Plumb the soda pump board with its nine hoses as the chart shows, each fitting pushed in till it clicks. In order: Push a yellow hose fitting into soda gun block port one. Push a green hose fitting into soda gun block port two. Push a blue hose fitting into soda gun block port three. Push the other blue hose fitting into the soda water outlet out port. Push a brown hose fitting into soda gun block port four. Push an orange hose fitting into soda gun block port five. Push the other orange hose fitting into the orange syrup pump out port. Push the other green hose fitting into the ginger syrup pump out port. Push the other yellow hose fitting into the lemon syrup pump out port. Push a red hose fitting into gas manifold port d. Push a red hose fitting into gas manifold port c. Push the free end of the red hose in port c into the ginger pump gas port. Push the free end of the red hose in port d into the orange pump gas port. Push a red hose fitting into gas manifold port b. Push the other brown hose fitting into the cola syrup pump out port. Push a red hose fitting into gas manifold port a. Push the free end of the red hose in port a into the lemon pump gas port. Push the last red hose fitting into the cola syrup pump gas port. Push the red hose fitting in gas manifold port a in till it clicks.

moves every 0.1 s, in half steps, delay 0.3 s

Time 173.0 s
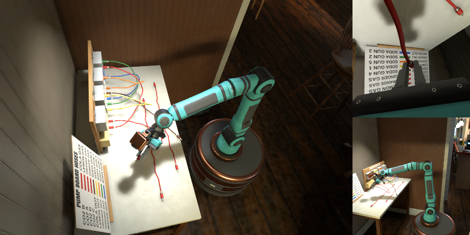C554 R486760380453567442578500437013

R474458634502522501500
R472468638502522501500
R467478637502522501500
R464486638502522501500
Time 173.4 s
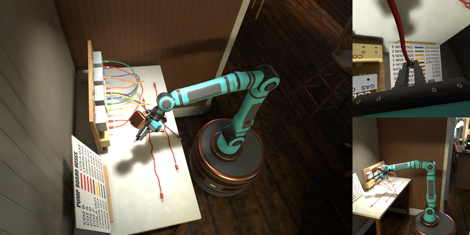C554 R483751402446567448569499428013

R464490638502522501500
R464492638502522501500
R464492638500522500500
R464492640500522500500
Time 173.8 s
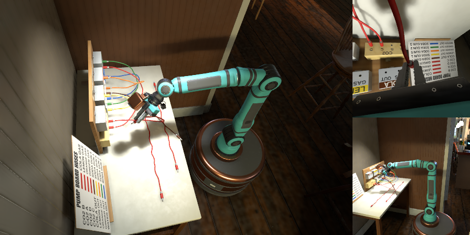C554 R477747426440567456559500420013

R464492640503522499500
R462494639503522499500
R455496635502522501500
R443500628502524501500
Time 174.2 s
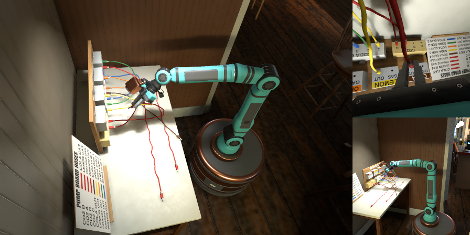C554 R471746449435567463549499413013

R423506615502524501500
R403514597502522501500
R391520577502522501500
R391524556502520501500
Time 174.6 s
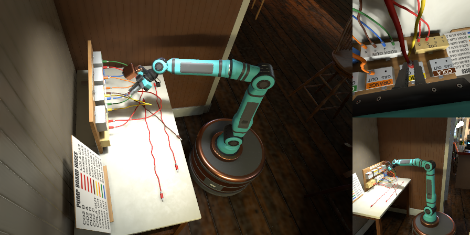C554 R463745472431567472537499407013

R406520537502516501500
R427516524
R452510512
hold
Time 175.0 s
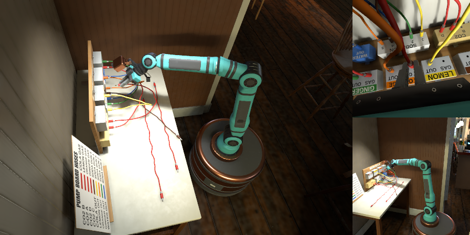C554 R446749485429567481525500403013

hold
hold
hold
hold
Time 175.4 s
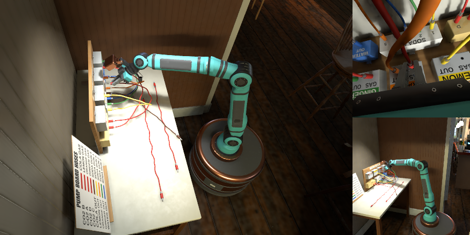C554 R437751488428567483523500403013

hold
hold
R502496497
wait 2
R504498497
hold
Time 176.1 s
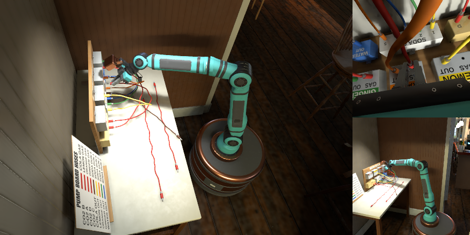C554 R437751488428567483523500403013

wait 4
R490496497501500498500
R481496494500502496500
R473496492
R474496493
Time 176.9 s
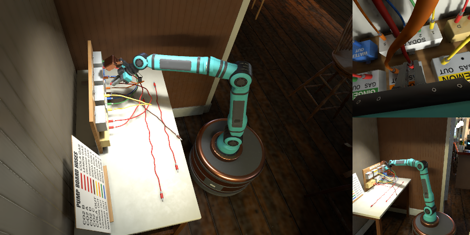C554 R437751487428567483523500403013

R477494492
R479496493
R476498494501500503500
R473498492
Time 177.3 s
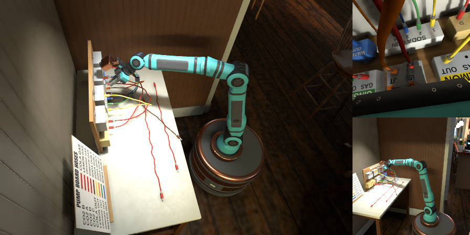C554 R433751486429569484522500402013

R478498495
R482496495500500500500
R489498496499500502500
R490498497
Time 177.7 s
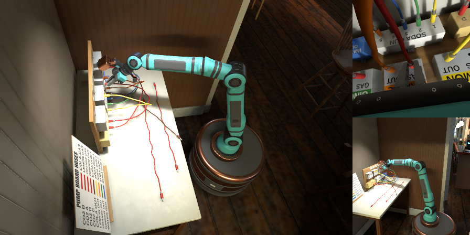C554 R429751485430569484522500402013

hold
hold
R497498498
R501498498500500504514
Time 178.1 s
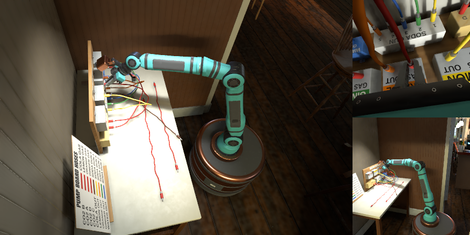C554 R429751485430570484522500403013

R503496499
R507494499500500504513
R525476505
R545458509499498502500
R571438512501490498500
R592428508500480496500
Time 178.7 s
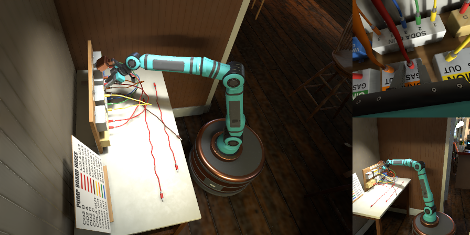C554 R429751485429569484522500403027

R602442477501470494500
R602466440503466495500
R590498404503464495500
R578520383503464495500
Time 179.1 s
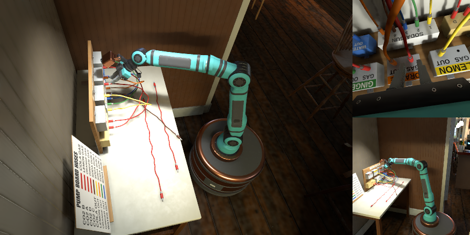C554 R443741486432570477531500405027

R568532373502464492500
R565538371504464493500
R563538370504464493500
R565540371503464495500
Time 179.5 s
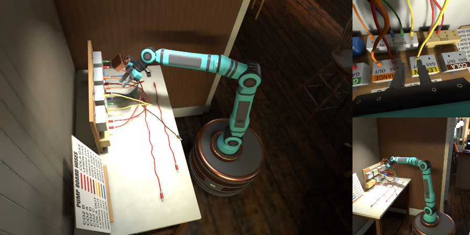C554 R455741472438572467548501412027

R565538371503464495500
R563538370503464495500
R563538370504464493500
R562538372504464493500
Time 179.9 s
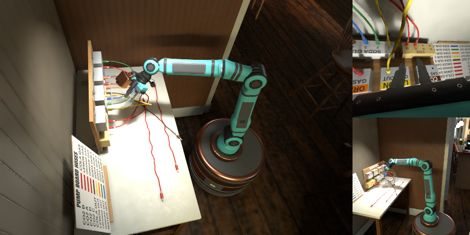C554 R467749448450575456567501425027

R564538373505464496500
R564538373505464496500
R564538373505464496500
R565540374505464496500
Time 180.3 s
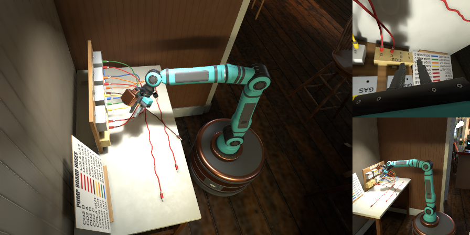C554 R476755429461577450579500439027

R564540376505464496500
R564538376505464496500
R563538375506464497500
R563538375505464498500
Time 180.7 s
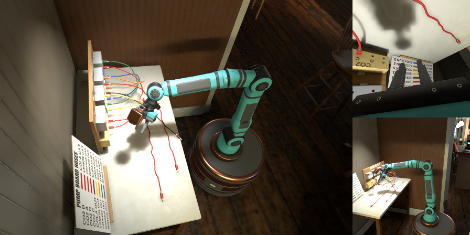C554 R486762407473580446590501456027

R564538376505464498500
R563540377505464498500
R563540377505464498500
R563540377505464498500
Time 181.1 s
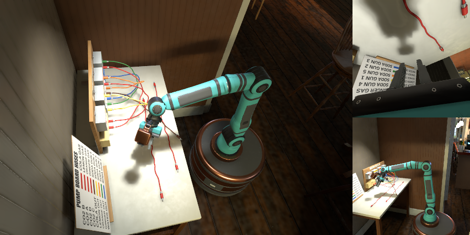C554 R496768386485582445597501476027

R563540377505464498500
R561540378505464498500
R561544383505464498500
R556550391504468500500
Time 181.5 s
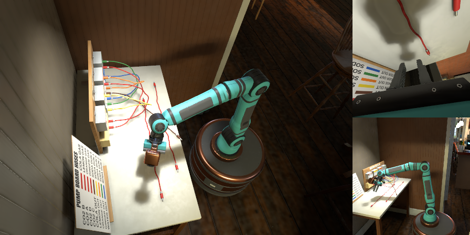C554 R508776363499585447600501499027

R545552415504474500500
R530548441502482501500
R517530469
hold
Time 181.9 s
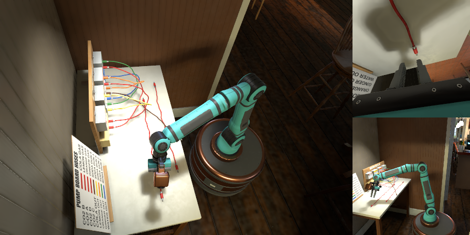C554 R516783346508586450599501516027

R504502497
hold
hold
hold
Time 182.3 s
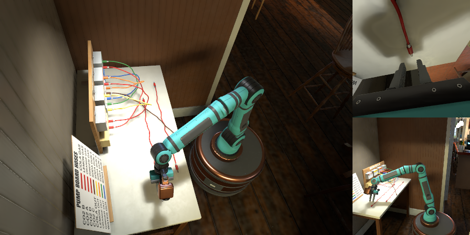C554 R519788341510587451598501522027

hold
R500496504
hold
hold
hold
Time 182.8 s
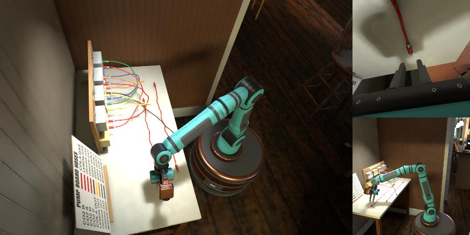C554 R519789341511587451598501522027

R501508503489500496500
R503518502476500494500
R503528504468500491500
R503528504464500491500
R502528501464500491500
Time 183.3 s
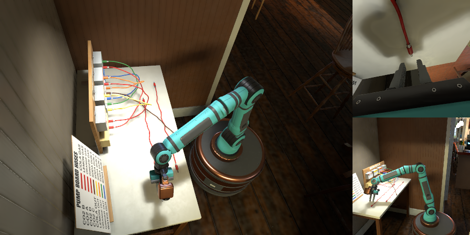C554 R519789341511585448598500522027

R503528499464500491500
R504528497464500491500
R504526497465500492500
R500524500475500495500
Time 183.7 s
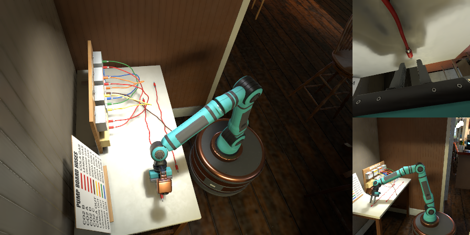C554 R519795341516572432597500522027

R500522500
R502516501
R502510501498500499472
hold
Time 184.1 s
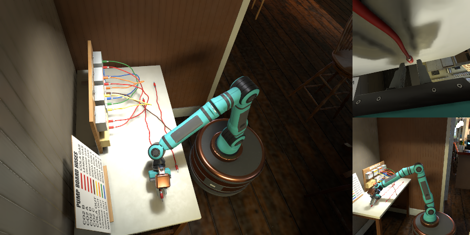C554 R519800340518558421597500522027

hold
hold
R501494503
R501474503
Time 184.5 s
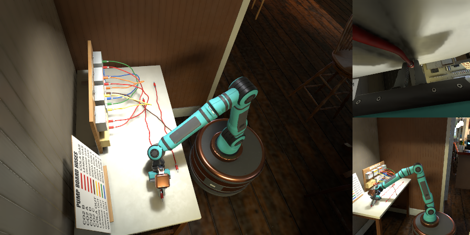C554 R519802340519557420597500522013

R500448500500504500500
R497406496500508500500
R495374493500514500500
R491350488500520500500
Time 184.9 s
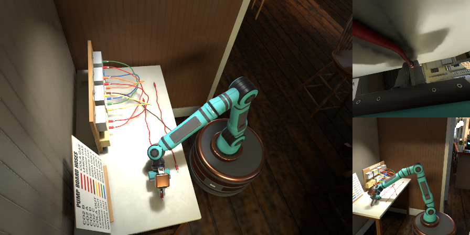C554 R519798340518557420598500522013

R487346486497522501500
R491386488497516501500
R496438495
hold
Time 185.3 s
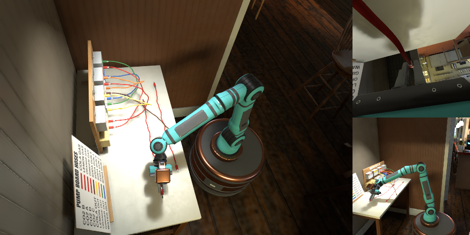C554 R518776338510557418599499512013

hold
R502496501
hold
hold
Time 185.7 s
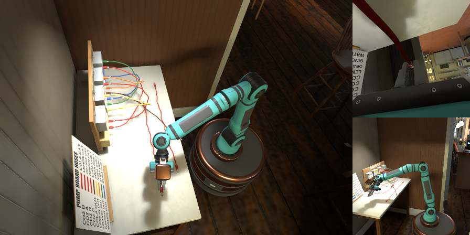C554 R517769337507556418600500509013

hold
hold
R496442495496508500500
R489384487491516500500
R487338482484522500500
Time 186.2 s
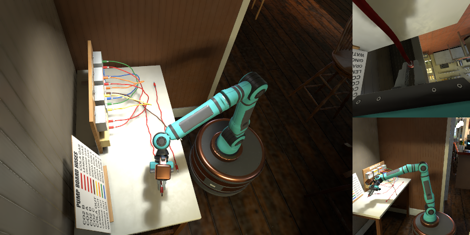C554 R517768337507556418600500508013

R484326480478522502500
R484324480474524502500
R482324479471524502500
R485322478468524505500
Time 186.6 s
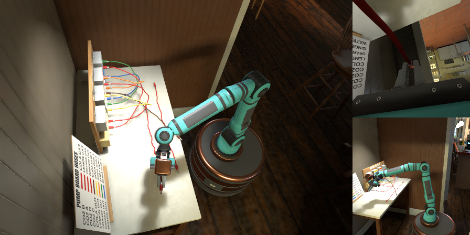C554 R514743334497549413600500497013

R484322480465524506500
R484320480464524507500
R484320480464524507500
R483320481463524509500
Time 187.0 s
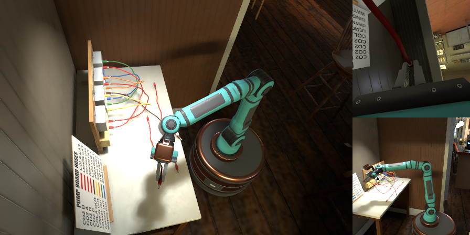C554 R512717330486535407599500485013

R485320482465524510500
R484320484466524511500
R485320482471524511500
R482322483474524510500
